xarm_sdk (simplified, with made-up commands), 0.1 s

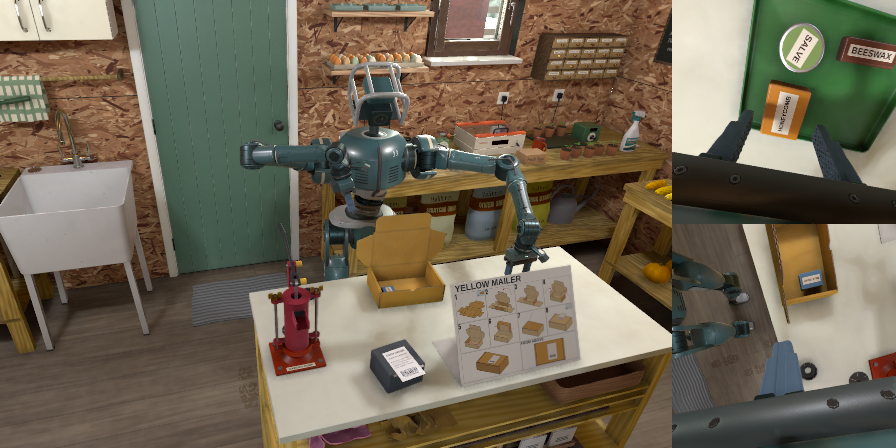R 346 -148 321, 7 27 -96, 99 5 9, 0. L 489 458 70, 0 0 -100, 18 -98 0, 68. Base. Camera 1770 -471 1090, -85 16 -50, 17 98 3
right.set_servo_cartesian([346.5, -148.0, 320.6, 174.6, -15.5, 94.1])
right.set_gripper_position(0)
left.set_servo_cartesian([489.3, 457.9, 69.9, -179.9, 0.1, 10.4])
left.set_gripper_position(523)
base.move(0.0, 0.0, 0.0)

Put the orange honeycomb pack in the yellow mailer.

left.set_servo_cartesian([490.2, 457.5, 54.9, -179.8, 0.1, 10.5])
